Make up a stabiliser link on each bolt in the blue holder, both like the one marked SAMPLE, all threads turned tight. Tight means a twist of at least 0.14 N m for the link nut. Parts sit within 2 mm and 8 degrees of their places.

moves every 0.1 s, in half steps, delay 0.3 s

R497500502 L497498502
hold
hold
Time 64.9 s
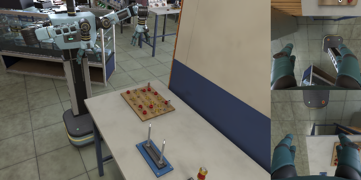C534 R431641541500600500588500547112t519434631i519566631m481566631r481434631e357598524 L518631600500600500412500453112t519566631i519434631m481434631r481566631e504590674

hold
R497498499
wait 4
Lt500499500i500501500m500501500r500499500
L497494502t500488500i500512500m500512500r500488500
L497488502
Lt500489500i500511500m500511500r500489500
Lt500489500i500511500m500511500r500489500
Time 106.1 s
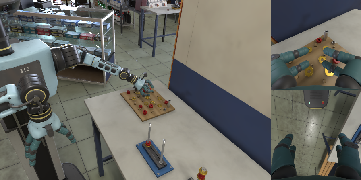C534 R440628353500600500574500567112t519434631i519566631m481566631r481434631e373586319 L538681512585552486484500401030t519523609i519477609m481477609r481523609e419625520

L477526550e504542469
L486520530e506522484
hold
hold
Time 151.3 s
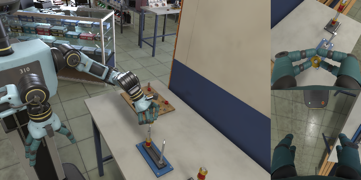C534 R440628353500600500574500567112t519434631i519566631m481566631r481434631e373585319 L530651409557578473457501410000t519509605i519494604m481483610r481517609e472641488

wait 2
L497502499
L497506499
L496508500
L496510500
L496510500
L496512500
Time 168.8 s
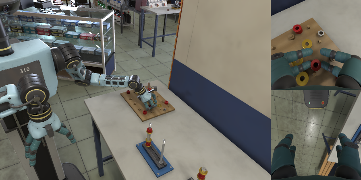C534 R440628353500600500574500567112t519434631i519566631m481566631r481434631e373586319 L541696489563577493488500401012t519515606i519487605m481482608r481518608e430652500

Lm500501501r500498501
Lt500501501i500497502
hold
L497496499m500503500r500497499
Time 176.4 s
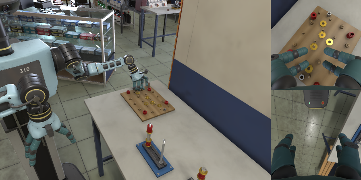C534 R440628353500600500574500567112t519434631i519566631m481566631r481434631e373585319 L523683519548584475455499411033t519524609i519475609m481476609r481524609e425646507

hold
L496504505501498502500
hold
L497498499
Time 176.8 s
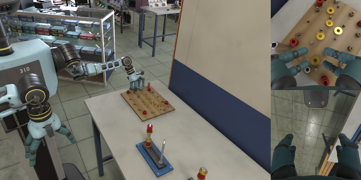C534 R440628353500600500574500567112t519434631i519566631m481566631r481434631e373586319 L519689526548584476455500411033t519524609i519475609m481476609r481524609e424646506

hold
L497500499
L497510499
L497520499
L497530499
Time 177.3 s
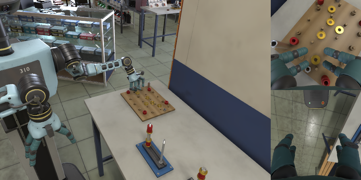C534 R440628353500600500574500567112t519434631i519566631m481566631r481434631e373585319 L519690527547585476455500410033t519524609i519475609m481476609r481524609e424645506

L497534499t500494500i500506500m500506500r500494500
L498530501t500488500i500512500m500512500r500488500
L498522501t500488500i500512500m500512500r500488500
L497514499t500499499i500502499m500501499r500498499
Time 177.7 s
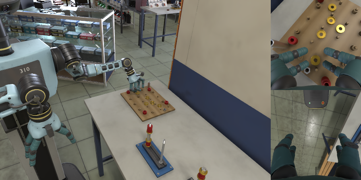C534 R440628353500600500574500567112t519434631i519566631m481566631r481434631e373585319 L519692526547585476455500410033t519524609i519475609m481476609r481524609e424646506

L497508499t500498498i500504497m500505497r500494496
Lt500500498m500505497r500495496
Li500503498m500505498
hold
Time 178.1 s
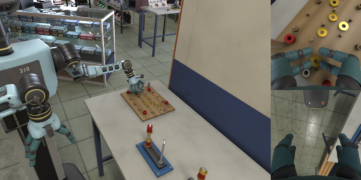C534 R440628353500600500574500567112t519434631i519566631m481566631r481434631e373585319 L518696527547585476456500410012t519514609i519486609m481483610r481517610e424647505

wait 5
L499488498
L500470496
L501450476
L502438451t500499500i500501500m500504499r500496499
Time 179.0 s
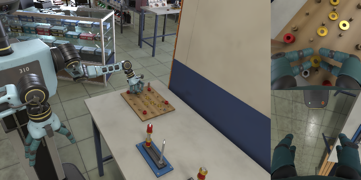C534 R440628353500600500574500567112t519434631i519566631m481566631r481434631e373585319 L518696527547585476456500410010t519514607i519487607m481483609r481517609e425647505

L504432417t500498500i500502499m500503499r500497499e478498500
L507428389t500501501i500500501m500500501r500501501
L511428365t500498499i500504499m500503499r500497499
L513428349t500500501i500499502m500499502r500501502
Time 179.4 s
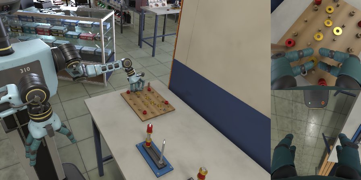C534 R440628353500600500574500567112t519434631i519566631m481566631r481434631e373585319 L519689522547585477456500410009t519513607i519488607m481488607r481511607e423647505

L512430340t500497499i500503499m500504499r500496499
L512430336t500499502i500500502m500500502r500500502
L511430332t500499499i500503499m500503499r500498499
L511432332t500501502i500498502m500499502r500502502
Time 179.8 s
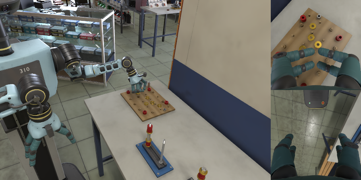C534 R440628353500600500574500567112t519434631i519566631m481566631r481434631e373585319 L522677499547585477456501410006t519512608i519489607m481489607r481510607e421648504

L513436330t500498499i500502499m500503499r500497499
L513438330499500498500t500501502i500499502m500499502r500502502
L513440330t500499500m500499501r500501501e610498482
L513440330t500500501e623490476
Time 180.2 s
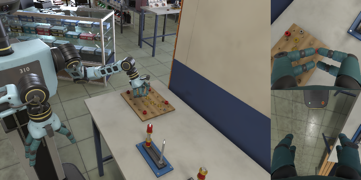C534 R440628353500600500574500567112t519434631i519566631m481566631r481434631e373585319 L524667472547585477456500410005t519511608i519490608m481491608r481509608e430650502

L513442330r500501501e635480466
L511446332497500499500e638474452
L511454339e633468441
L510460352
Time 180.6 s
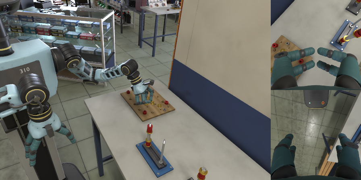C534 R440628353500600500574500567112t519434631i519566631m481566631r481434631e373585319 L527659449547585477456501410004t519510609i519490609m481490609r481510608e443650500

L510470370499500498500
L507478391
L507492417
L504502443
